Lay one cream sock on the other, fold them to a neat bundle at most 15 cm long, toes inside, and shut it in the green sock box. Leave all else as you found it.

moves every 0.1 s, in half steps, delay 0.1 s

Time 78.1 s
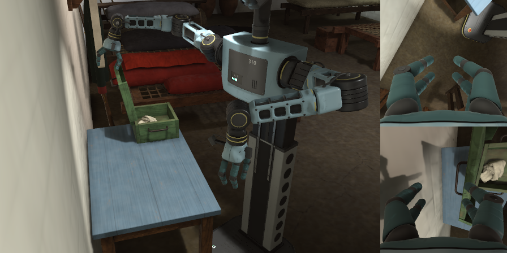C529 R400647681470595493591531526076t518453631i519545631m481546631r481455631e494600691 L537667473500600500554500584035t519526631i519474631m481474631r481526631e612597475

R657496544503500483500i500502500
R654508542503500483500i500503500m500502500
R637542535503498483500
R617578525501498482500r500500499e576496510
R585614513503500483500r500501500e535510507
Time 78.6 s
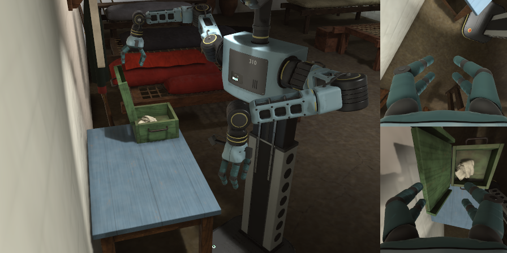C529 R430648690478597495594522527075t518454631i519546631m481546631r481454631e518591697 L537667472500600500554500584035t519526631i519474631m481474631r481526631e612597475

R558638504503500483500i500499500m500499500e501518505
R538650499503500483500t500504500i500493500m500493500r500506500e476522505
R528656496504500486500t500500499i500499500m500500499r500501500e461524503
R526656495504500486500t500506500i500492500m500492500r500509500e449528500
R526656495504500489500t500501500i500501500m500501500r500499500e441532498
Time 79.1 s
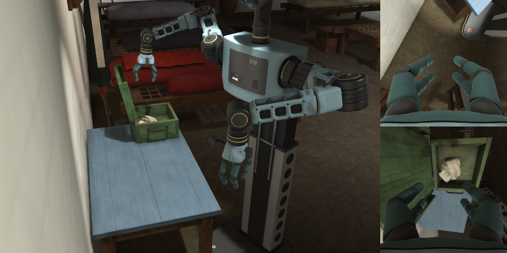C529 R442674691489599497595511527070t519456631i519542631m481543631r481458631e520594698 L537667472500600500554500584035t519526631i519474631m481474631r481526631e612597475

R528652496504500489500t500500501e436536495
R526648495504500489500t500499500m500502500e429540491
R524632495504500489500r500498500e431540487
R519610495
R513570498503498495500
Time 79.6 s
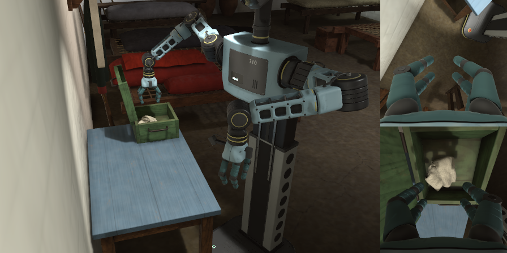C529 R446704690498600499596503528070t519457631i519543631m481543631r481457631e507601697 L537667473500600500554500584035t519526631i519474631m481474631r481526631e612597475

R510536499
hold
R504502500500500500500
hold
hold
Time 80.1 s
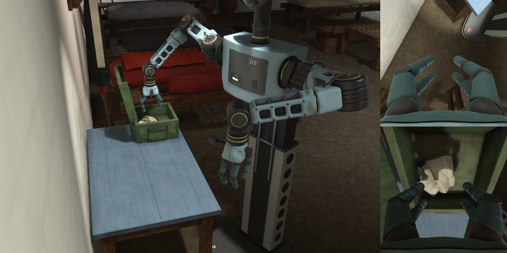C529 R448713690500600500596500528070t519457631i519543631m481543631r481457631e502604695 L537667473500600500554500584035t519526631i519474631m481474631r481526631e612597475

hold
R510504503500522500500
R518508506500546500500t500507500i500490500m500490500r500510500
R527512509500564500500t500505500i500496500m500496500r500505500
R529514510500572500500t500505500i500496500m500495500r500505500
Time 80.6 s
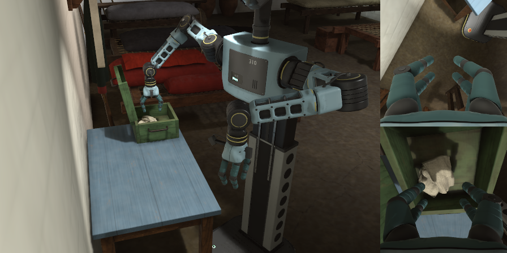C529 R449714691500600500599500515063t519460631i519540631m481539631r481460631e502604695 L537667473500600500554500584035t519526631i519474631m481474631r481526631e612597475

R530516508499574502500t500503500i500495500m500495500r500505500e508496502
R530516508500574500500t500511499i500484498m500484498r500516498e508496502
R529516510500574500500t500504500i500496500m500496500r500504500
R531516511500574500500t500504499i500495499m500494499r500506499
R531516511500574500500t500513498i500482496m500482496r500518496
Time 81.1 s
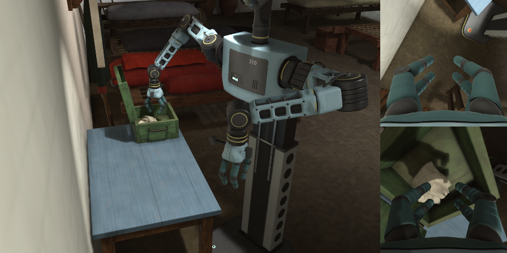C529 R454717693500600500594500466044t519469631i519529631m481529631r481471631e503603696 L537667473500600500554500584035t519526631i519474631m481474631r481526631e612597475

R531516511500574500500t500503500i500494500m500495500r500505500
R529516510500574500500t500512497i500482495m500482495r500518495
R527518509500574500500t500501501i500499501m500499501r500501501e500500500
R527518509500574500500t500508499i500490498m500490498r500510498
R524520507499572502500t500498502i500503502m500504502r500496502
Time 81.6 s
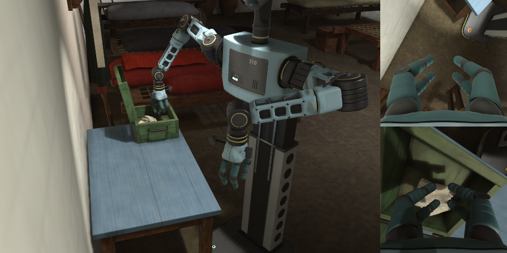C529 R460721695500600500566500425021t519479629i519516629m481515629r481485628e502602695 L537667472500600500554500584035t519526631i519474631m481474631r481526631e612597475

R523528509499560502500t500499501i500506502m500507502r500493502
R519538507500542500500
R516550505500524500500
R510560503500512500500
R503558499500508500500
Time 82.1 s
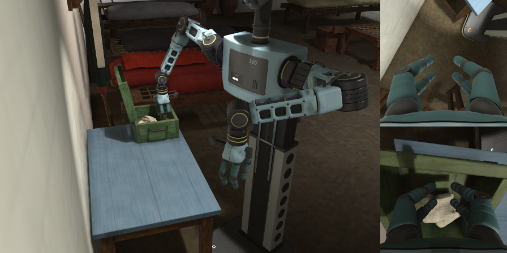C529 R463728696500600500538500407026t519478631i519521631m481521631r481479631e500604694 L537667472500600500554500584035t519526631i519474631m481474631r481526631e612597475

R494550499500508500500
R485532494500514500500
R477516491500518500500
R474504489500522500500
R472498488500524500500
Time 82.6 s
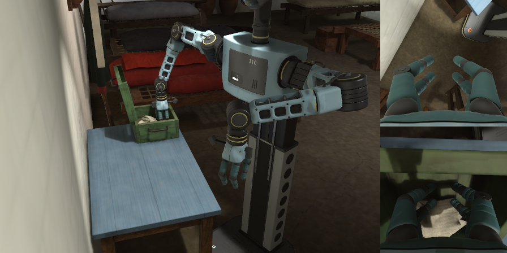C529 R461736695500600500530500405027t519478631i519522631m481522631r481478631e493611691 L537667473500600500554500584035t519526631i519474631m481474631r481526631e612597475

R472496488500524500500
R472496488502524501500
R470496487502524501500
R472496488500522500500
R480496491499516502500
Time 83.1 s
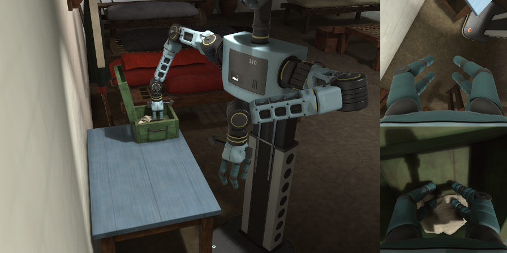C529 R455735693500600500514500401027t519478631i519522631m481522631r481478631e490612690 L537667473500600500554500584035t519526631i519474631m481474631r481526631e612597475

hold
hold
R502498501500502500500
R502498501
hold
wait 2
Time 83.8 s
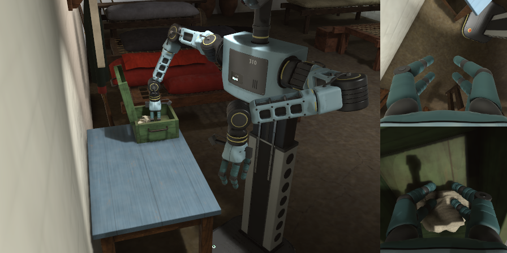C529 R453735692500600500508500400027t519478631i519522631m481522631r481478631e489612689 L537667473500600500554500584035t519526631i519474631m481474631r481526631e612597475

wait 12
R492496498500504500500
R483494497500508500500
R475494495500512500500
R474492494500514500500
R478488494500512500500
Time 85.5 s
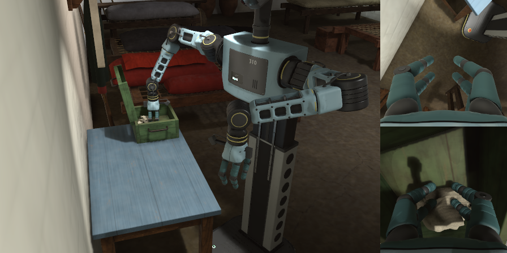C529 R450734691500600500503500400027t519478631i519522631m481522631r481478631e488613688 L537667473500600500554500584035t519526631i519474631m481474631r481526631e612597475

R485478498
R496466500501502503500
R508454502502494501500
R514436504502482501500
R519422504500468500500
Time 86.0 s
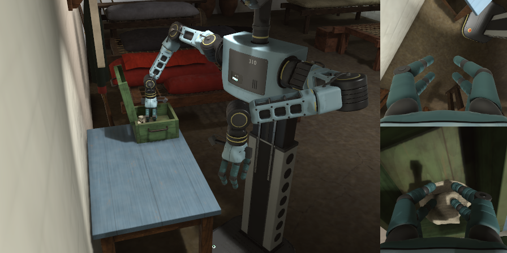C529 R448729691500600500501500400027t519478631i519522631m481522631r481478631e490611690 L537667473500600500554500584035t519526631i519474631m481474631r481526631e612597475

R517416503500460500500
R516418505500460500500
R512442503500470500500
R508466502
hold
